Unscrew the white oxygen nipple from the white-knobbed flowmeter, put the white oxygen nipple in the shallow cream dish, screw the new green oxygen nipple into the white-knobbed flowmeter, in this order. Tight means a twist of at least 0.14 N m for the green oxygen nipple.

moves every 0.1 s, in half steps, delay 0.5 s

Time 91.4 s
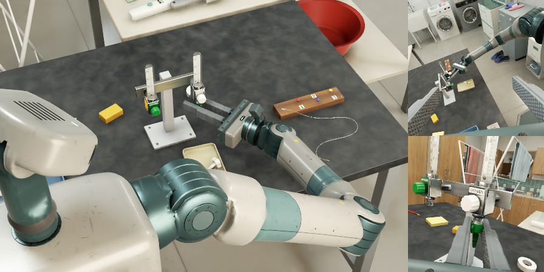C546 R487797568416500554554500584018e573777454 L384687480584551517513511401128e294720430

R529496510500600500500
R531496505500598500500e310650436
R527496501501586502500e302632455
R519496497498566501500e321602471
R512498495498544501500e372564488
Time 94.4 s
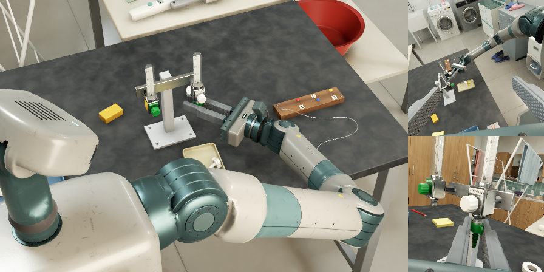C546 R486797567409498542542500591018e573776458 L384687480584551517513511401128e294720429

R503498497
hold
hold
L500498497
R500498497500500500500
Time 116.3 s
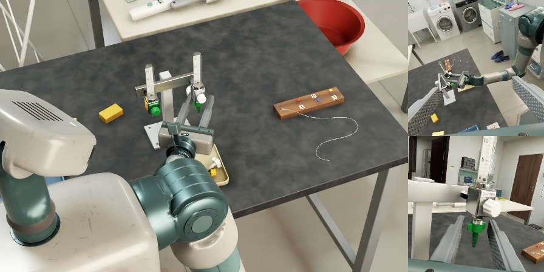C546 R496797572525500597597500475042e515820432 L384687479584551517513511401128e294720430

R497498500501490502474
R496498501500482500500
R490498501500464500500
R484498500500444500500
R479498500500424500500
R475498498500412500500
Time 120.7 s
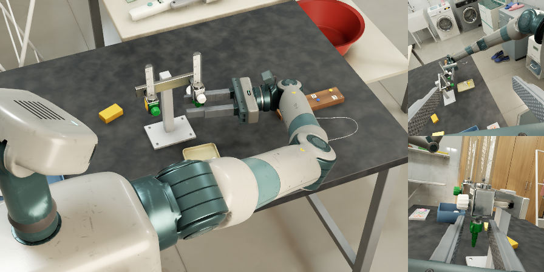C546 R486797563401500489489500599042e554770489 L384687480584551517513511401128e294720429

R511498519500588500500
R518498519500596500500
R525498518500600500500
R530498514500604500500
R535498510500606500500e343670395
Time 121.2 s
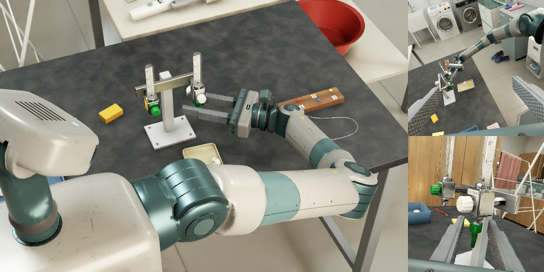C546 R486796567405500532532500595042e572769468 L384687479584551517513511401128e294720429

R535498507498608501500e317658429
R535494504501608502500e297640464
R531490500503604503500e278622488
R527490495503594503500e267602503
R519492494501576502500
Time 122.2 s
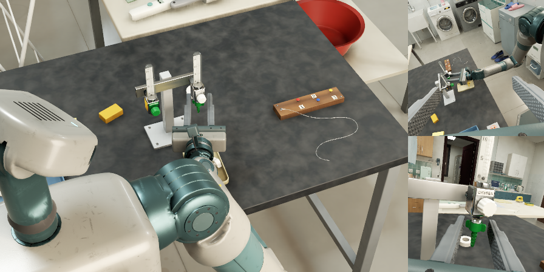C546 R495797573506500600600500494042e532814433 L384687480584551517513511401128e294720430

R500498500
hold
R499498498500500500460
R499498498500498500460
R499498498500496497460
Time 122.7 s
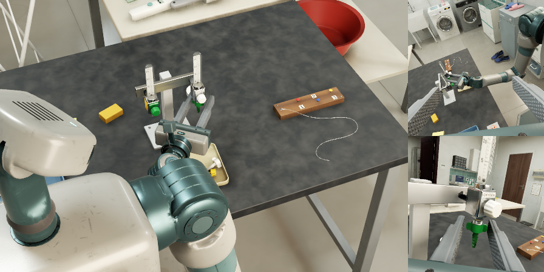C546 R497796572532500595595501468042e511820434 L384687479584551517513511401128e294720429

R497498500502492499500
R496498501500484500500
R491498502500468500500
R486498502500448500500
R480498501500428500500
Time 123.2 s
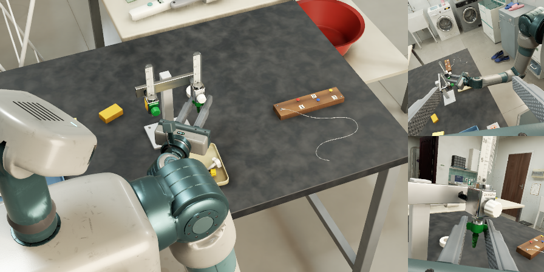C546 R497796572532500595595501468030e510820434 L384687479584551517513511401128e294720430

R475498498500414500500
R472498495500404500500
R472498492500400500500
R473498489500400500500 L500500500
R474498485499402498500
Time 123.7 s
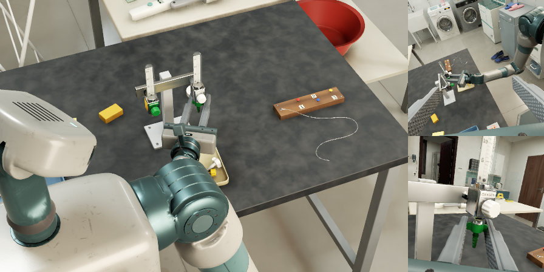C546 R495796572513500599599500487030e522818433 L384687479584551517513511401128e294720430

R477498482499404498500e573396593
R479498478499406498500e546406616
R483498477500408500500
R486498478500412500500
R489498478500414497500e453466642
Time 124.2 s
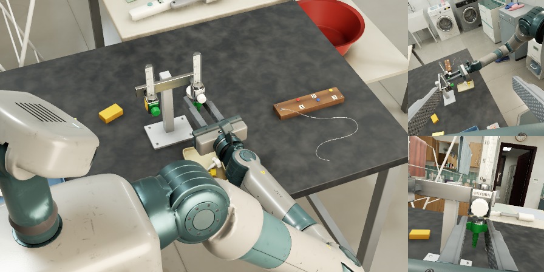C546 R490796571450499586586500550030e562795437 L384687479584551517513511401128e294720430

R492498478500420497500e427484640
R496500480500426497500 L499498496
R497498481499436498500 L499498496
R500498484499448498500
R501498489499462498500
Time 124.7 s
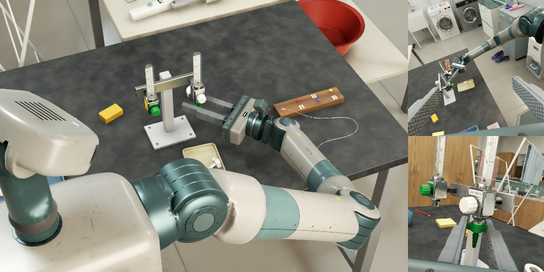C546 R486796567408499539539500592030e571778458 L384687480584552517513511401128e294720430

hold
hold
hold
hold
L500498497
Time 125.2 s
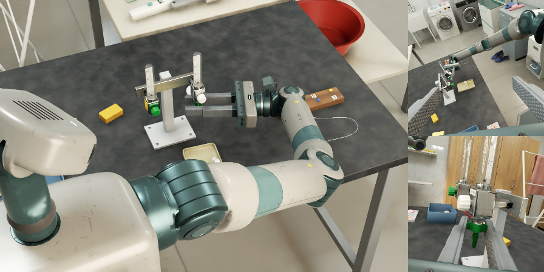C546 R486796563400499494494500600030e556775483 L384687480584551517513511401128e294720429

hold
R500498497
hold
hold
hold
hold
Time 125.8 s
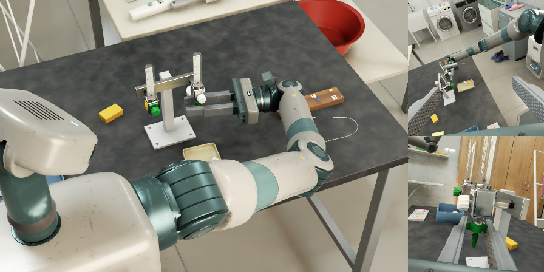C546 R486796563401499487487500599030e552773489 L384687479584551517513511401128e294720429

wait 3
R498498501502510499512
R500498506502520499500
R500498513502540499500e570496431
R500496516500556500500e597480407
R501496517500568500500e608468396
R503496516498574501500e595476389
R504500517498576501500e571498385
R508500519498582501500
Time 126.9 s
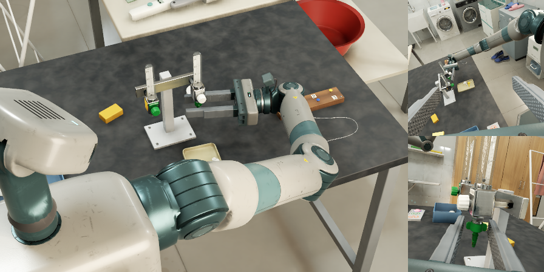C546 R486796563400500493493500600042e554774487 L384687480584551516513511401128e294720430

R512500521500588500500
R518498519500596500500
R524498516500600500500
R530498514500606500500
R535498510500610500500e343668397
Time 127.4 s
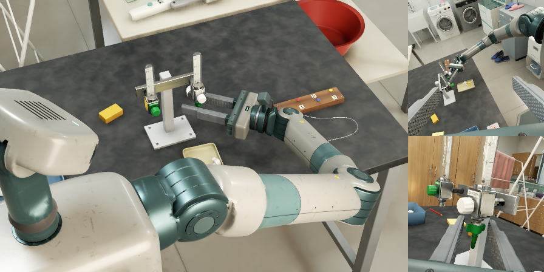C546 R486796567407500537537500593042e572770467 L384687479584551517513511401128e294720429

R536496509500612500500e310660430
R535492504501608502500e286644461
R531490500503596503500e275622481
R522492495503576503500
R513494494501554502500
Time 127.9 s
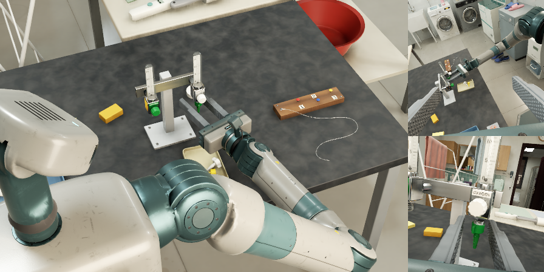C546 R489797572448500585585499552042e568788442 L384687479584551516513511401128e294720430

R506496495500532500500
hold
hold
hold
hold
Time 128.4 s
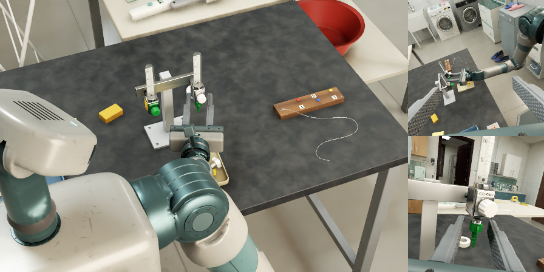C546 R495796572508500600600500492042e531815432 L384687480584551516513511401128e294720430

R500498500501500502460
R500498500501498502460
R500498500501496502466
R497498500500490500500
R494498500500480500500
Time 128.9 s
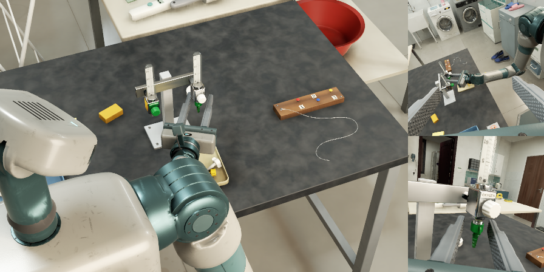C546 R496796572518500598598500482042e519818432 L384687479584551517513511401128e294720429

R489498499500462500500
R483498499500442500500
R477498498500422500500
R474498494500408500500
R471498490498400501500
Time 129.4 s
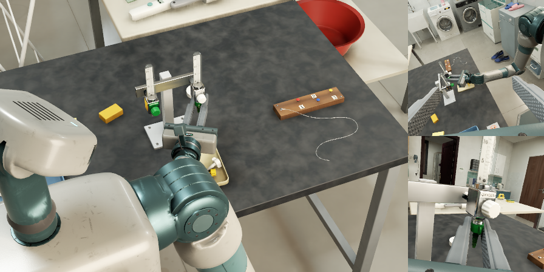C546 R496796572516500599599500484018e521818432 L384687479584551517513511401128e294720430

R473498486498398501500
R475500482498400501500e603376588
R478498480498402501500
R482498479499406498500
R485498479499410498500
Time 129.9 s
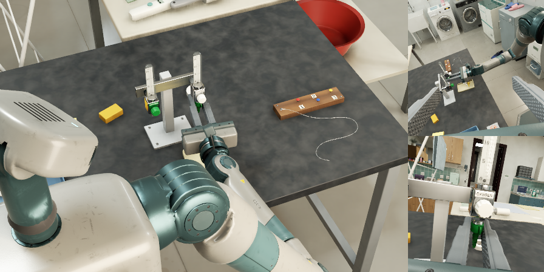C546 R492796572471499596596500529018e551804434 L384687479584551517513511401128e294720430

R489498478499414498500
R492498478499418498500e436486635
R495498478499422498500e405510633
R497498481499434498500e399518619
R498498486499448498500e411506602 L500498494
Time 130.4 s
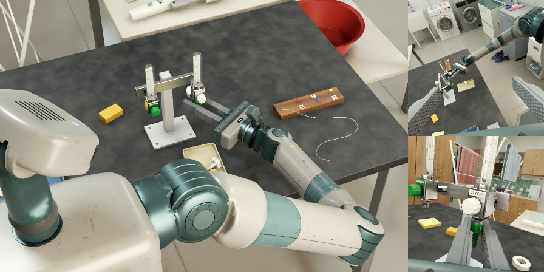C546 R487796568417499555555500583018e572780451 L384687480584551517513511401128e294720429

R502498490499466498500 L502498496
R500498494
hold
hold
hold
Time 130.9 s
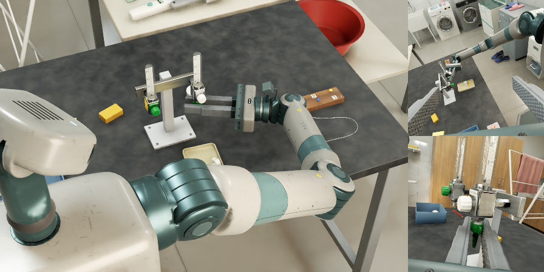C546 R486796564400499505505500600018e561776476 L384687480584551517513511401128e294720429

hold
R500498497
hold
hold
hold
hold
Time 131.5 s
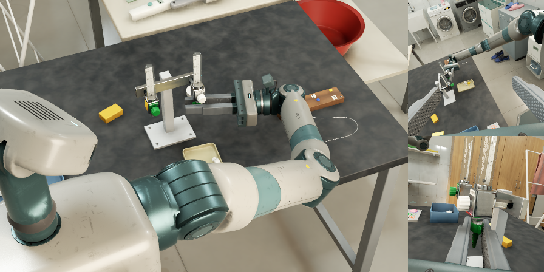C546 R486796563400500494494500600018e554776484 L384687480584551517513511401128e294720430

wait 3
R500498500500510500524
R501498507500522500500
R500498513500540500500e561498430
R501496517500558500500e587482408 L500498494
R503496519500572500500e600468392
R504498517500580500500e587480382
R507500518500586500500
R511502519498590501500
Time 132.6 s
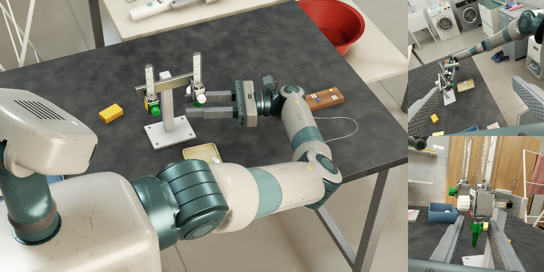C546 R486796564400500498498500600042e556776482 L384687480584551517513511401128e294720429

R518500519498596501500
R525498518500602500500
R530498514500606500500
R533496511500608500500e356658404
R535496507500610500500e324654437
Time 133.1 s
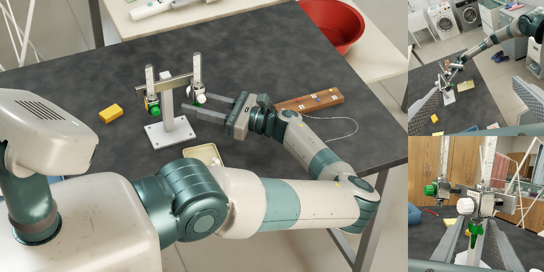C546 R486796568409500541541500591042e573773462 L384687479584551517513511401128e294720429

R534494503500608500500e301640466
R533492498501602502500e280622487
R527492495503588503500
R518494493501566502500
R510496494501544502500
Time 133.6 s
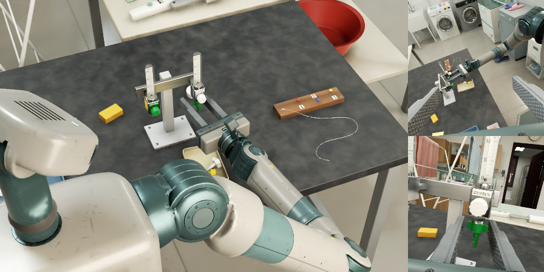C546 R490797572454500589589500546042e563794438 L384687479584551516513511401128e294720430

R505496496
hold
hold
R502498499500502500500
hold
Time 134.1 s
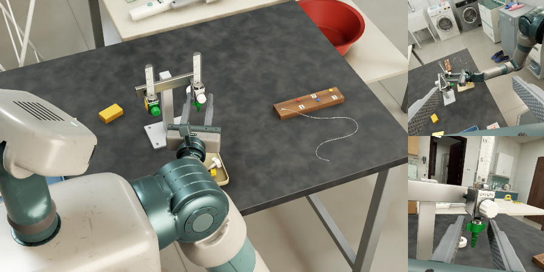C546 R496796572515500599599500485042e526817433 L384687479584551517513511401128e294720430

hold
hold
R499496498500498500460
R499496498500496500460
R499498498500490500460
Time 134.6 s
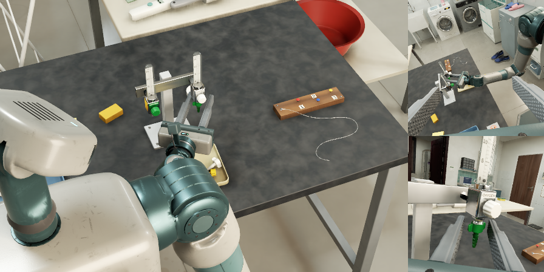C546 R496796572525500597597500475042e517819434 L384687479584551517513511401128e294720429

R497498500500482500500
R493498501500466500500
R487498500500446500463
R477498498500426500500
R475500495500412500500
